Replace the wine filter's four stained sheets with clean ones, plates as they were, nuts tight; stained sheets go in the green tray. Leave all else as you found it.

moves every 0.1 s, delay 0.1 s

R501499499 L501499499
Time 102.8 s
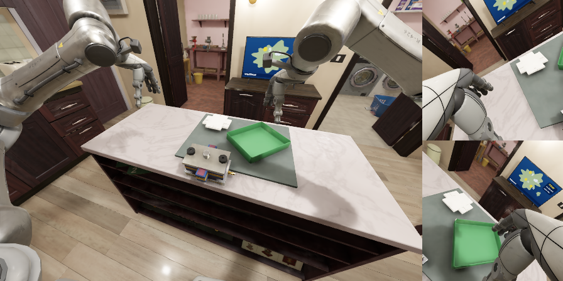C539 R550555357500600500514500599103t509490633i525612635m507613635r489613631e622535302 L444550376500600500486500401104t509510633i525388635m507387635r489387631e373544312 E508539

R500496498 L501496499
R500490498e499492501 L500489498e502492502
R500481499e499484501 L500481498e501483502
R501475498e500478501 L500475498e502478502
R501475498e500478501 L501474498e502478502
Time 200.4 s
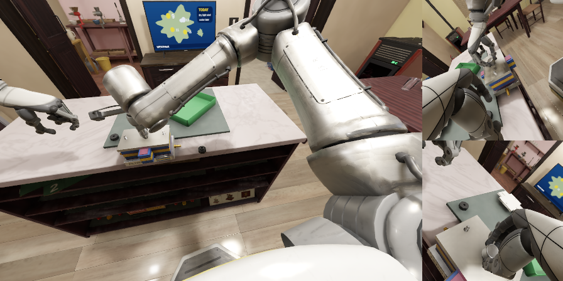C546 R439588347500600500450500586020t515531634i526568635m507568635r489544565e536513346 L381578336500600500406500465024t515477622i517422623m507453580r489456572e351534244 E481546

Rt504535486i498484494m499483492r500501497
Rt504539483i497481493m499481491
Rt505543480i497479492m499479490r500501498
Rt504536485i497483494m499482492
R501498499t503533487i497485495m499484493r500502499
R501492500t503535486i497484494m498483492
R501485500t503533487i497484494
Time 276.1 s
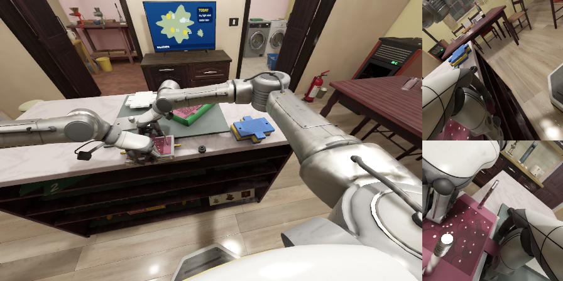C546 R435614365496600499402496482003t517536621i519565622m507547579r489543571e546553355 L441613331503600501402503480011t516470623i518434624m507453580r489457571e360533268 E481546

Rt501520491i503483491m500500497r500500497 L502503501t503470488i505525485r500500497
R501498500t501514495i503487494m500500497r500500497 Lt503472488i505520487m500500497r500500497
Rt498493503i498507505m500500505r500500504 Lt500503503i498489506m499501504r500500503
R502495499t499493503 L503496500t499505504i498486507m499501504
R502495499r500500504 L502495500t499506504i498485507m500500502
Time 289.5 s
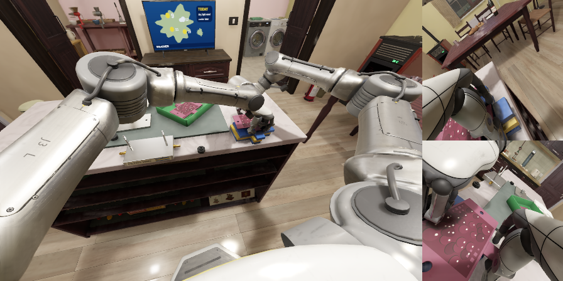C546 R544607399496600498403495476020t516525622i517577623m506547581r489543571e611548334 L553607365503600500403503476019t516473621i517424624m507453580r489456571e455533315 E481546

Lt497513504i499492503
Lt498512504i500494503
R499499500 Lt498512503i500495502
Lt498510503
hold
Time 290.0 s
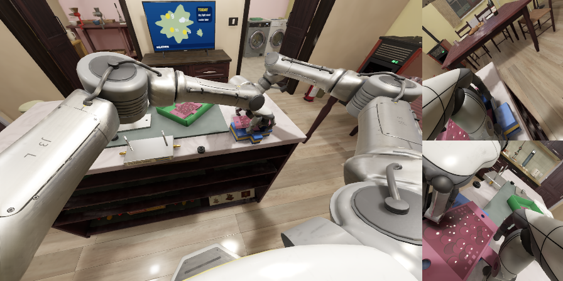C546 R544607400496600498403495476034t514516625i516586627m506547581r489543571e611549334 L553606366503600500403503476033t514482623i516414627m507453580r489456571e455533315 E481546

R499499499
hold
R499499501 L498505497500500499500i500501500
R496498511 L501504487
R493497520 L503503477i500501499
R493495519 L504500477i500501499
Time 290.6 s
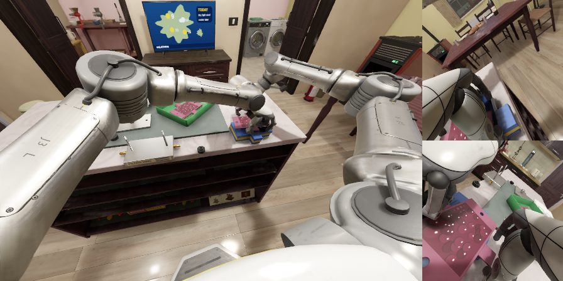C546 R544607402496600498403495476034t514516625i516586627m506547581r489543571e609549336 L553606364503600500403503476036t514485624i516413627m507453580r489456571e455532315 E481546

R496493512 L502498483
R498494505 L501498490t500501501
R499495500 L499499496t501496499i500502498
R500488499 L497499504501501499500t502490496i500505497e500508502
R500479499 L495498511501502500500t503487497i501508498e499513502
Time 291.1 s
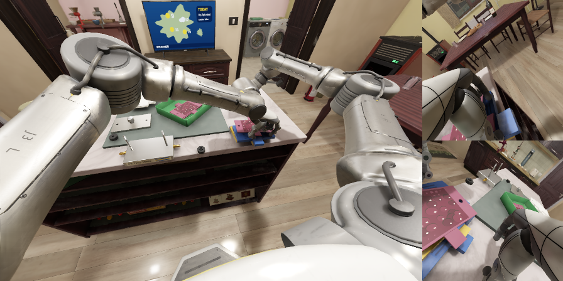C546 R542605408496600498403495476034t514516625i516586627m506547581r489543571e603550339 L555605357503600500403503476039t513489626i516415626m507453580r489456571e455526314 E481546

R500471499 L493497514501503500500t502489498i501510499e499516503
R503467499 L493497515502503500500t501493499i500505500e499517503
R518471502 L493497515502503500500t501496500i501504500e502517503
R536478505 L494497513502502501500t500497500i500502500
R549485508 L496498508t500502500i501505499
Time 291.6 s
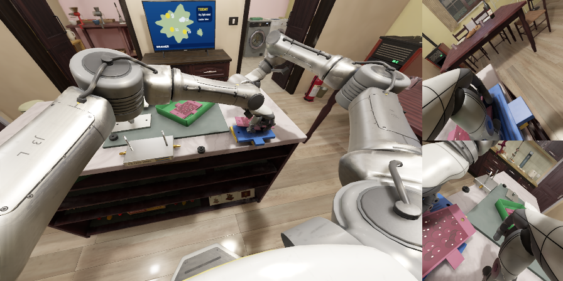C546 R545592408496600499403496476034t514516625i516586627m506547581r489543571e604544339 L552604365503600503402504481019t516474622i517425623m507453580r489456571e454532315 E481546

R553490508t500498502i500502502e499496500 Lt500493497i502512496m500500497r500500497
R551493504500503500500t499495505i500505505e503495499 Lt500499500i500500501m500499500r500501500
R549495500500507500500t498492508i500507508e509495494 Lt500493499i500503499m500500499r500500499
R548497494500512499500t498492506i500508506 Lt500501501i499494502m500500502r500500501
R543498490500515499500t498492503i500509503
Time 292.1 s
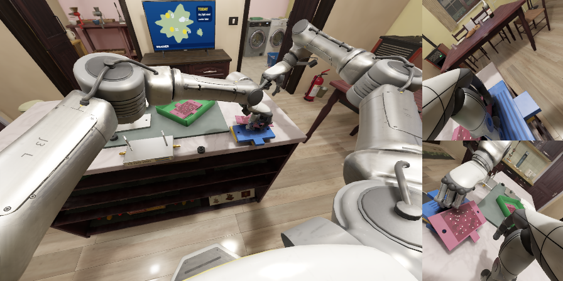C546 R572587412495600499402494480042t512511631i516592633m506547581r489543571e609541335 L551604368502600503402503482012t516470621i518432623m507453579r489457570e454533315 E481546

R526498492500511500500t498490501i500510501 Lr500500501
R508499496t498490500i500511500
Rt498489499i500510499
R497499499500500499500t499491499
hold
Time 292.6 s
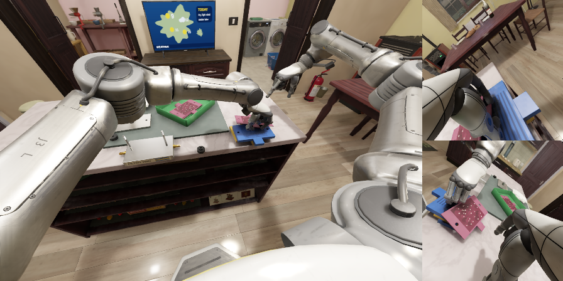C546 R583587410495600499400495495067t510495634i516610635m506547581r489543571e616539329 L551604368502600504402503482015t516471622i518428624m507453580r489457571e454533315 E481546

hold
R500499498
hold
L498499498
hold
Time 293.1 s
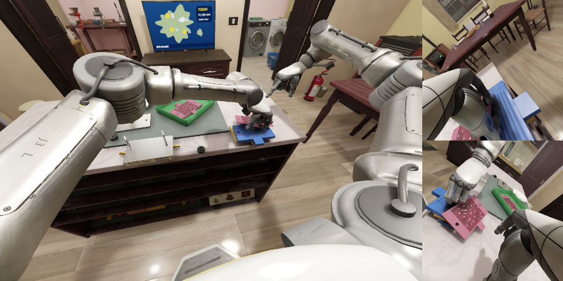C546 R583587410495600499400495495072t509490633i516610635m506547581r489543571e616539328 L551604368502600504402503482015t516471622i518428624m507453580r489457571e454533315 E481546

hold
hold
R517499494501508500500
R534499489501515500500
R539498487500516500500
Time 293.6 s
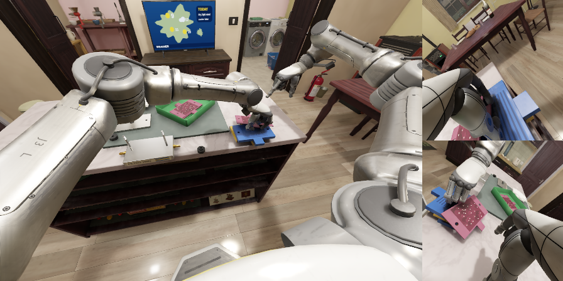C546 R586587409495600500400495499072t509490633i516610635m506547581r489543571e619539326 L551604367502600503402503482015t516471622i518428624m507453580r489457571e454533315 E481546

R529497490500513500500 L500498497
R515498495500507500500
hold
hold
hold
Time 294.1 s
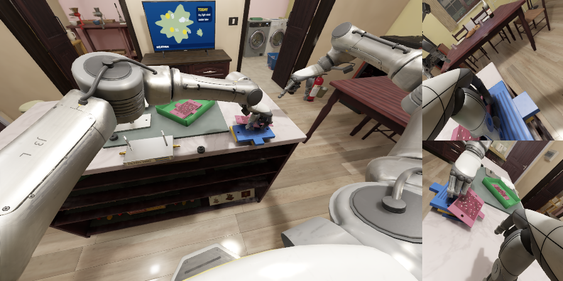C546 R598587406495600500402495517072t509490633i516610635m506547581r489543571e626537318 L551604368502600504402503482015t516471622i518428624m507453580r489457571e453533315 E481546

hold
hold
R498498497
L499499498
hold
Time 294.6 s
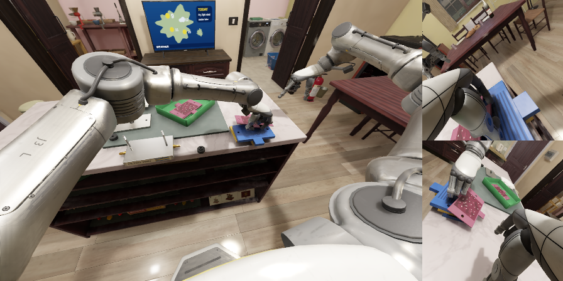C546 R598586406495600500402495517072t509490633i516610635m506547581r489543571e626537318 L551604368502600503402503482015t516471622i518428624m507453580r489457571e453533315 E481546

R498499498
hold
hold
L499501498
L499503498
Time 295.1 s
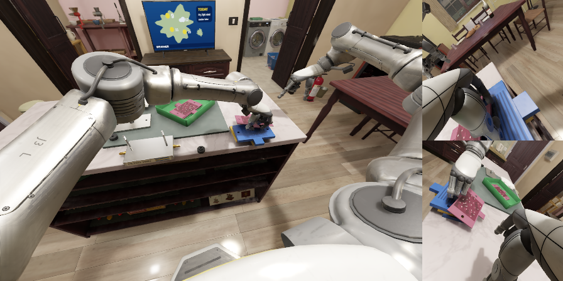C546 R598587405495600500402495517072t509490633i516610635m506547581r489543571e626537318 L551604367502600503402503482015t516471622i518428624m507453580r489457571e453533315 E481546

L499505498
L500505498t500502500i500498500
Lt499505500i499494500
Lt499508501i499492500
Lt499507500i499492500
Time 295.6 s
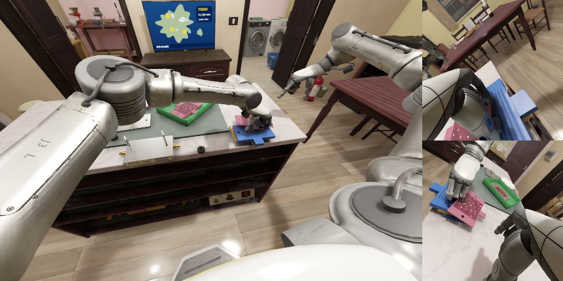C546 R598587405495600500402495517072t509490633i516610635m506547581r489543571e626537318 L551606367502600503402503482018t516473622i518426623m507453580r489457571e453534315 E481546

Lt499505500i499496500
Li500499500
Li500501500
L499499499500501499500t500502501
hold
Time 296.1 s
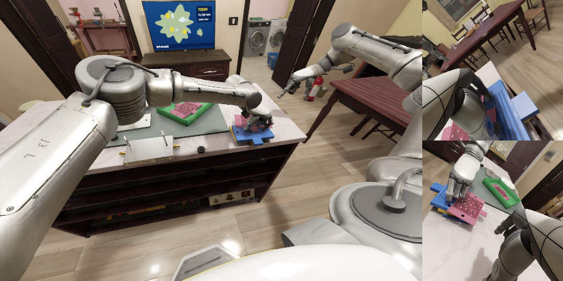C546 R598587405495600500402495517072t509490633i516610635m506547581r489543571e626537318 L551606367502600503402503482028t515480622i517419624m507453580r489457571e454534315 E481546

hold
L499500497
L499500494
L499499491t500500501
L499499493
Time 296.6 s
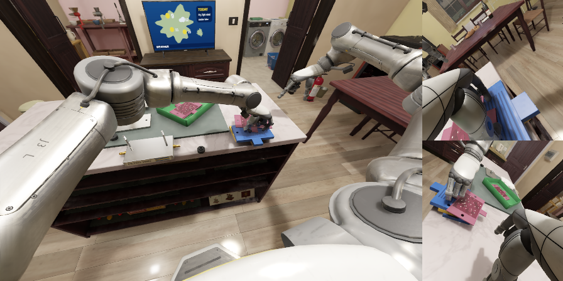C546 R598587405495600500402495517072t509490633i516610635m506547581r489543571e626537318 L551606366503600503402503482028t515480622i517419624m507453580r489457571e453534315 E481546

hold
L499500498t500499500
hold
L499499498t500500499i500502500
L499496499t501497500i501505500
L499492500t501496500i501505500
L498492500501502500500t501496500i501505500
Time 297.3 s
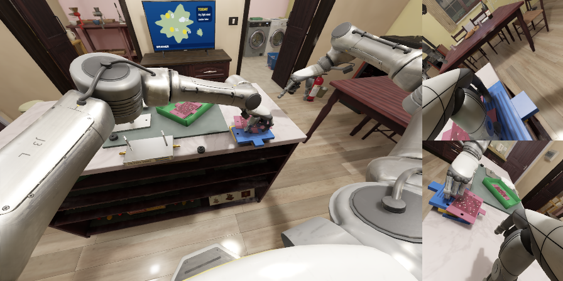C546 R598587405495600500402495517072t509490633i516610635m506547581r489543571e626537318 L551605365503600503402503482024t515478622i517423624m507453580r489457571e452533315 E481546

L498496500501503500500t501496500i500504500
L498499500500504500500t501496500
L498499501500504500500i500503499m500500499
L498498501500504500500t500492498i501508497m500500497r500499498
L498499501500504500500t500499500i500501500m500499500r500500501
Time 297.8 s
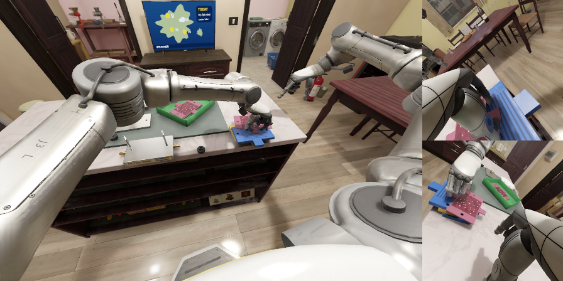C546 R598587405495600500402495517072t509490633i516610635m506547581r489543571e626537317 L550604367503600504401503488015t516472622i518429623m507453580r489457571e452535316 E481546

L499499501500503500500i500497501m500500501r500500501
L499499501500503500500
L498499500500504500500
L498498500500504500500
L498498501500503500500
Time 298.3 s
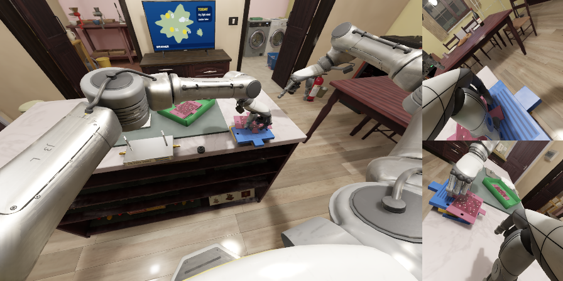C546 R598587405495600500402495517072t509490633i516610635m506547581r489543571e626537318 L549604368503600503400503495015t516471622i518427623m507453580r489456572e453539316 E481546

L498498501500503500500
L498499501501504499500
L498499501500504500500
L499499500500503500500
hold
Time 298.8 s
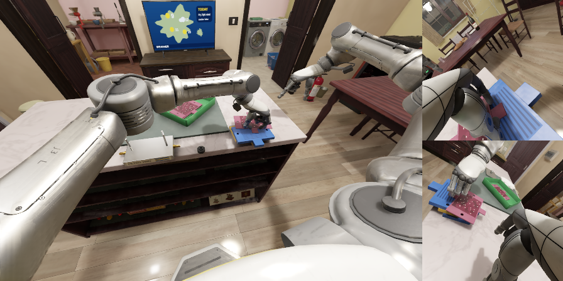C546 R598587405495600500402495517072t509490633i516610635m506547581r489543571e626537317 L549604369504600503400504502015t516471622i518427623m507453580r489456572e454542316 E481546

hold
L499498498500499500500
hold
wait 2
Rt500499500i501504499 L499499498
Rt499492497i502513495m500505513r499500506
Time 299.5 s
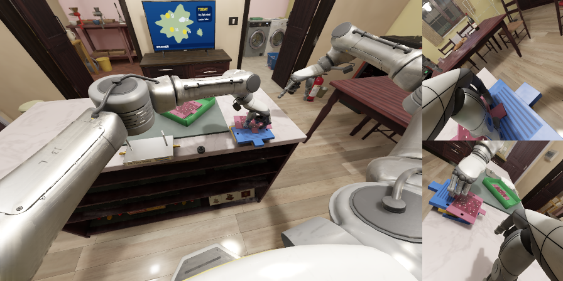C546 R598587405495600500402495517072t509490633i516610635m506547581r489543571e626537317 L549604369504600503400504502015t516471622i518427623m507453580r489456572e454542316 E481546

Rt498482491i505520489m498530535r498509528
Rt498476485i507526481m499565536r497548548
Rt498481486i506519484m501580515r498589532
Rt499489490i504512487m502557498r500580508
Rr503549487
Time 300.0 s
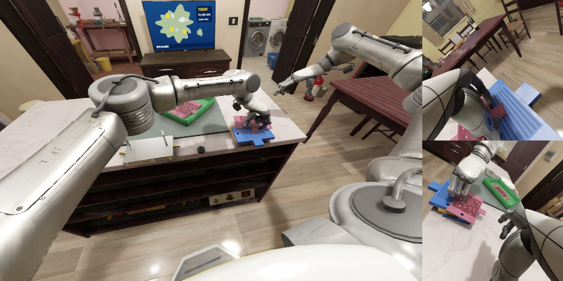C546 R598587405495600500402495517103t506465619i523638617m505611622r485592622e626537317 L549604369504600503400504502015t516471622i518427623m507453580r489456572e454542316 E481546

Rm500513495r502519489
hold
Rt500504503i500497504m500500503r501496505 L499501499
Rt501507506i500493508m500492508r500490509 L499504500501499499500
Rt501509509i500490509m500489510r500488511 L499506500
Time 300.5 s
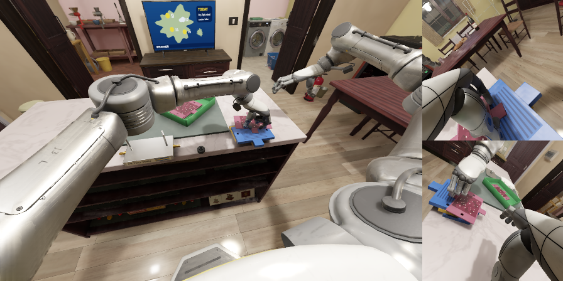C546 R598587405495600500402495517103t506462615i525642612m506641614r489642610e626537318 L549604369504600503400504502015t516471622i518427623m507453580r489456572e454542316 E481546

Rt501511508i500489509m500489509r500489509 L498505500
Rt501511505i500490508m500489508r500490508 L499504499
Rt501511504i500490508m500489507r500489507 L499503498
Rt501507503i500490507m500495504r500495503 L499503498t501497500i500503500
Ri500495503m500496503r500496503 L499503498500501500500t501496501i500504501
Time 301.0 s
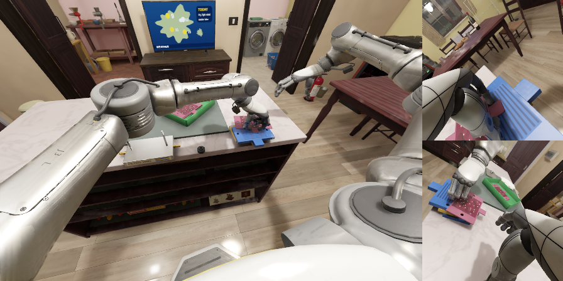C546 R598586405495600500402495517103t507478626i525626627m506623629r489623625e626537318 L549606370504600504400504501015t516471621i518427623m507453580r489456572e454544316 E481546

Rt500501500i500496502 Li500504501
Rt499494498i500497502 L499503499500500500500t500497501i500504501e505501499
Rt499510503i499489504m500494501 L499503499t500496499i501505498r500500499
Rt500499498i500499500m500499500 Lt500496499m500500499r500500498
Rt500499498i500503499 Lt500495499i501505498m500500498r500500498
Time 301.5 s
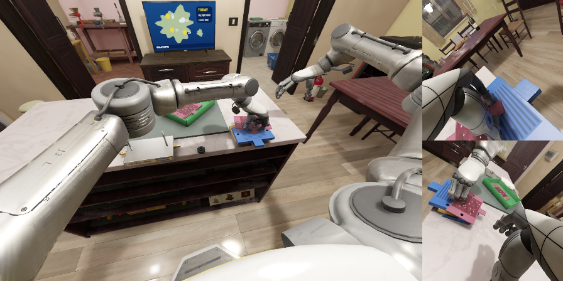C546 R598587406495600500402495517103t508482629i525615633m506618632r489619628e626537318 L549607370505600504400505501010t517468622i518431624m507453580r489456571e455544316 E481546

Rt500498499 Lm500500498r500500498
Rt500515505i500494502m500497501 L499502498
Rt500500501i500500499m500501501 L499500498
Rt500498500i500502499m500501500 L499497498
L499493499
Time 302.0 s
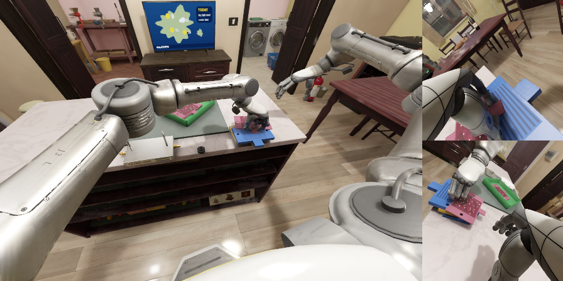C546 R598587406495600500402495517103t509490631i525614633m506617633r489619628e626537318 L549607370504600503400504501010t517468622i518431623m507453578r489456569e455544316 E481546

L499492499
L499494498t501494498i501506498m500500499r500500499
hold
Lt501492498i501508498m500500498
Lt501491498i501508497r500499499
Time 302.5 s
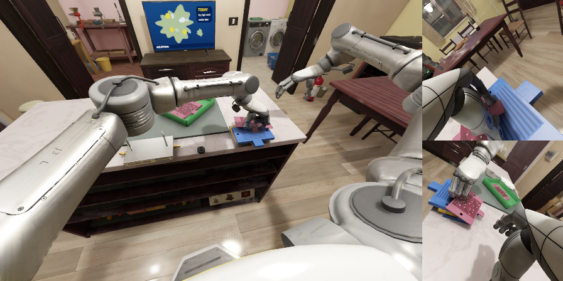C546 R598587405495600500402495517103t508485630i525618631m506618632r489619628e626537318 L549605370504600503400504501010t517468622i518431624m507453577r489456568e454543316 E481546

Lt501491497i501509496m500500498
Lt501489497i501511496r500499499
Lt501488496i502512495m500499498r500500499
Lt501488496r500500498
Lt501487496i502513494
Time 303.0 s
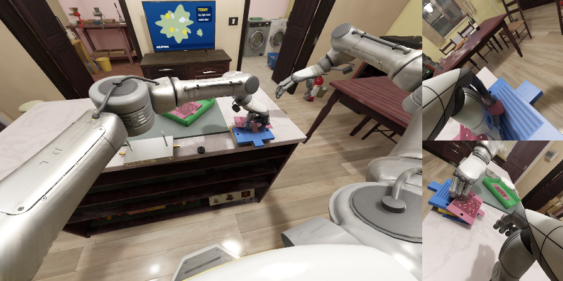C546 R598587405495600500402495517103t508484630i525618631m506618632r489619628e626537317 L549605370504600503400504501010t517467622i518431624m507453574r489455567e454543316 E481546

Lt501486496i502514494m500500499r500500498
Lt502485495i503515493m500500498r500499498
L499498498t502485494m500500498
L499495498503500500500t502484494i503516492m500500498r500499498
L499492497505500500500t502483494i503517492m500500498
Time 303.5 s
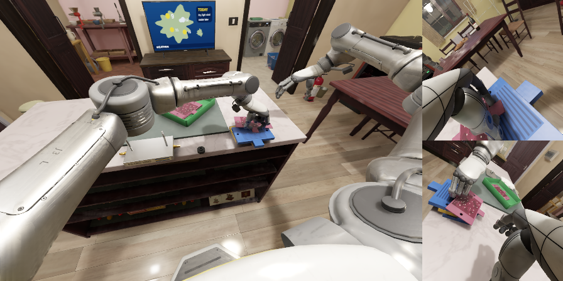C546 R598587405495600500402495517103t508484630i525618631m506618632r489619628e626537317 L549605370504600503400504501010t517467623i519431624m507452572r489455563e454543316 E481546

L499490497507500500500t502483494m500499497r500499498
L499488497507500499500t502483494
L499485497505500499500t502483494
R499499499 L499481497504500500500t502484494r500500499
L497475499t502484494i501517492e502485498
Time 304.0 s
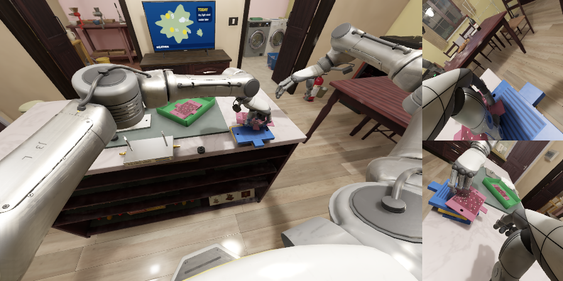C546 R598587405495600500402495517103t508484630i525618631m506618632r489619628e626537318 L549600370505599513400505502010t517467622i520431624m507451568r489453561e450537316 E481546

L494470501501499500500t502484494e501484498
L485474506500494499500t502484494m500500499e493486499
L476482512500490499500t502485494i503516492e487487499
L467491517499487500500
L463496520499485500500
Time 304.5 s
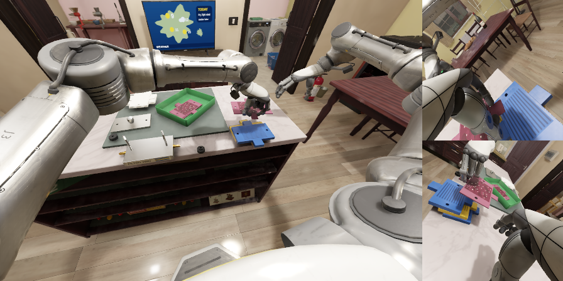C546 R598586406495600500402495517103t508484630i525618631m506618632r489619628e626537318 L543587373504599516400505494010t517467622i518430624m507451568r489453560e445527315 E481546

L460499522500484500500
L460499521500484500500t502484494i502518491
L460499521500484500500e485491497
L460499521500485500500e487491496
L460498522500485500500
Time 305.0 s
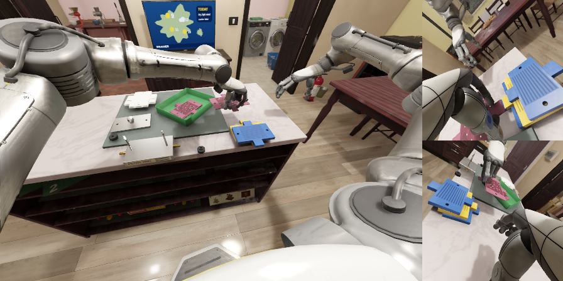C546 R598587405495600500402495517103t508484630i525618631m506618632r489619628e626537318 L523587385500599515406505466010t517467622i518430624m507451567r489453560e434521313 E481546

L460498522500484500500
L460499522500484500500
L459499521500484500500e493497499
L460499521500484500500e496497499
L460498521500484500500e497499500
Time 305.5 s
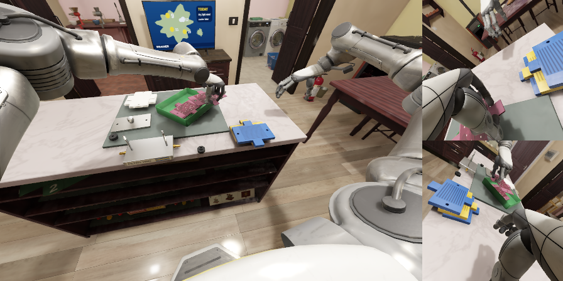C546 R598587405495600500402495517103t508484630i525618631m506618632r489619628e626537318 L502587397496599513419505441010t517467622i518431624m507451567r489453560e427517311 E481546

L460499521500485501500e498502500
L461499521500485501500e499504501
L465503519500486500500e501507503
L470508515500488500500
L482514509500493500500
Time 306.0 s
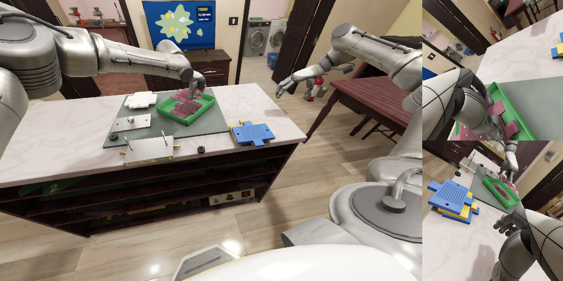C546 R598587405495600500402495517103t508484630i525618631m506618632r489619628e626537318 L482587409493599511439504421010t517467622i518431624m507451567r489453560e424517310 E481546

L492516503501497501500
L498511499
hold
hold
Lt502483494
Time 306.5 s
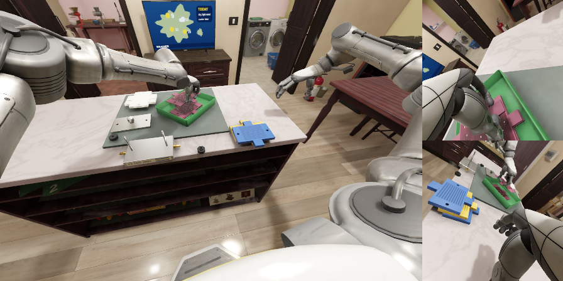C546 R598587405495600500402495517103t508484630i525618631m506618632r489619628e626537317 L477593412492599510444504417010t517467622i518431624m507451567r489453560e424519311 E481546

L499501498
L500509498
L500519498
L500529498t502484494i503517492e505519506
L499533499e506521506
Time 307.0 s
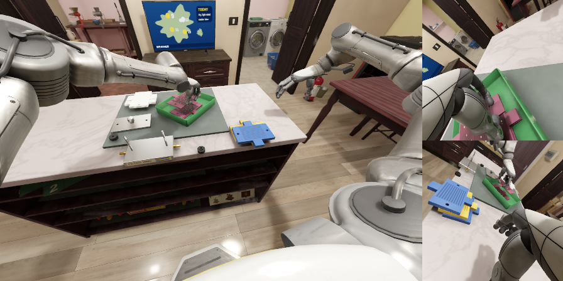C546 R598587405495600500402495517103t508484630i525618631m506618632r489619628e626537318 L477597412492599511444504417010t517467623i518431624m507451567r489453560e425521312 E481546

L499528498e506519506
L499519498t501488496i502513495e505515504
L499509498t501496499i501504499e503510502
Lt500501500i500499500e504506502
hold
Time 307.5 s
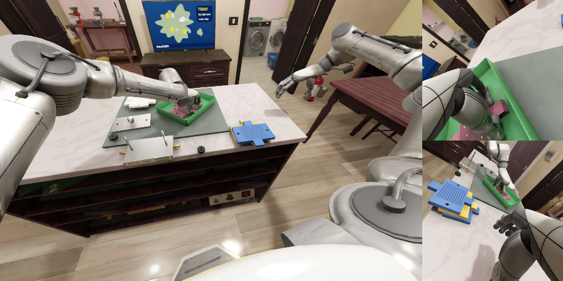C546 R598586405495600500402495517103t508484630i525618631m506618632r489619628e626537317 L477609412492599511444504417010t517467623i518431624m507451567r489453560e426527313 E481546

Lt500501500i500498500
Lt500502500
Lt499504500i499496500
Lt499505500i499496500
Lt500503500i500498500m500501503r500501502
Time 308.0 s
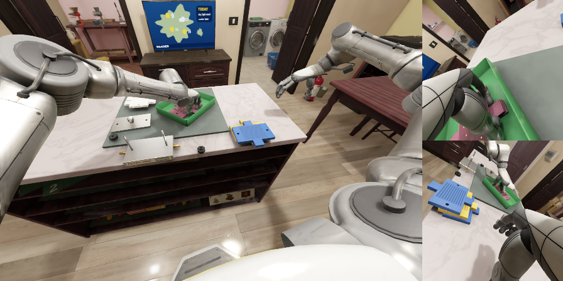C546 R598586405495600500402495517103t508484630i525618631m506618632r489619628e626537318 L477610412492599511444504417015t516470623i517427624m507451567r489453560e427527313 E481546

Lm500502507r500501505
Lt500501500i500499500m500502508r500501506
Lm500500507r500501506
L499497497m500500505r500501505
L499486497m500499504r500501504
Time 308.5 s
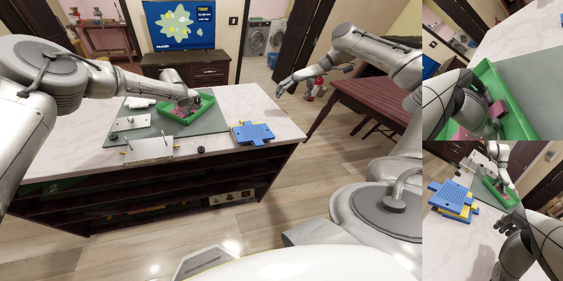C546 R598586405495600500402495517103t508484630i525618631m506618632r489619628e626537318 L477610412492599511444504417018t516473623i517425624m507453577r489455568e427527313 E481546

L499472498t500498500i500502500r500501503
L497459498500499499500t500496499i500504499r500501501
L493453498499497499500t500498500i500502500r500500501e496483495
L486460500498492498500e498484495
L479471501496486496500t500501500e499489497
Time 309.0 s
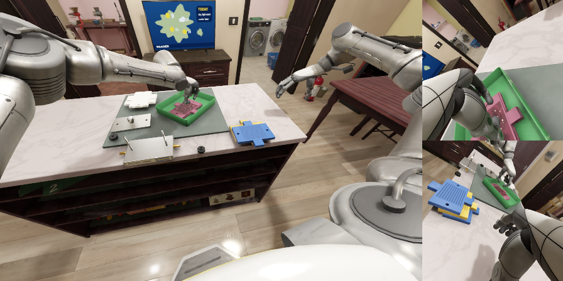C546 R598586405495600500402495517103t508484630i525618631m506618632r489619628e626537318 L475593412493599510447504416015t516471622i517427624m507453580r489456571e424520311 E481546

L474479502495483495500e498493497
L472479503496483495500
L476482502497485496500
L481486501497488497500i500500499
L490492500
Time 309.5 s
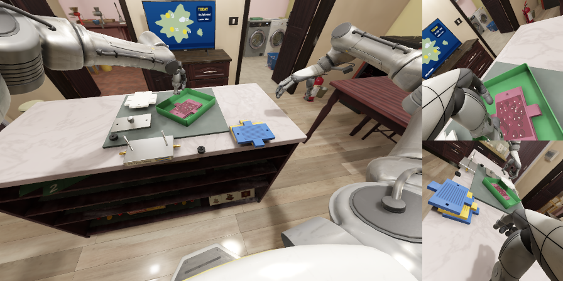C546 R598587405495600500402495517103t508484630i525618631m506618632r489619628e626537318 L463582414499600501473501404016t516471622i517427624m507453580r489456572e421513308 E481546

L497497499500498500500
hold
hold
hold
B500505496
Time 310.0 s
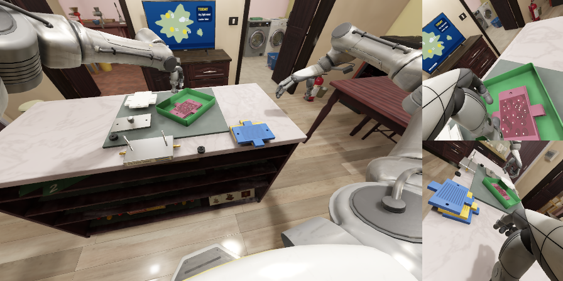C546 R598587405495600500402495517103t508484630i525618631m506618632r489619628e626537318 L461581414500600500476500403016t516471622i518427623m507453580r489456572e421513308 E481546

B501514489
B502525480
L496498497 B502534472
B503543465
B504551459
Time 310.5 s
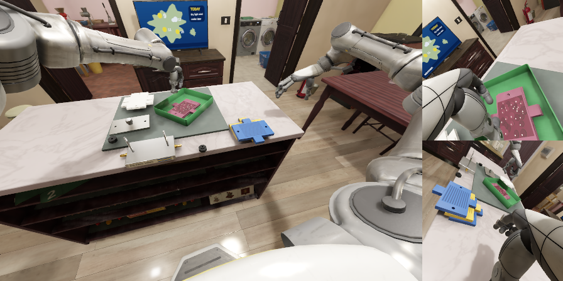C546 R598587405495600500402495517103t508484630i525618631m506618632r489619628e627536319 L461581414500600500476500403016t516471622i518427623m507453580r489456572e421512307 E481546

B505558453
B506562449
B507567445
B507569443
B507570443
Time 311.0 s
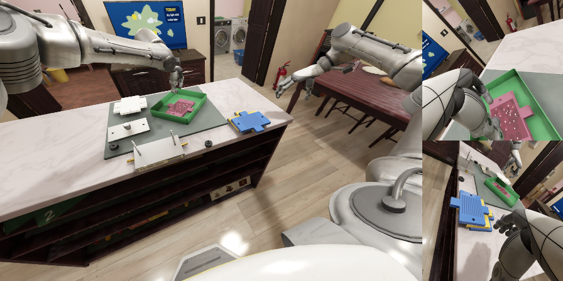C546 R598587405495600500402495517103t508484630i525618631m506618632r489619628e627537321 L461581414500600501476500403016t516471622i518427623m507453580r489456572e422513307 E481546

B506569444
B506568445
B506564447
B506558452
B505552458
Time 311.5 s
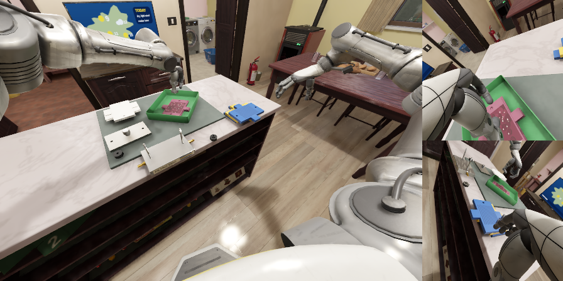C546 R598586406495600501402495517103t508484630i525618631m506618632r489619628e628537321 L461581414500600501476501403016t516471622i518427623m507453580r489456572e423513308 E481546

B503544464
B502536470
B502526478
B501516487
hold
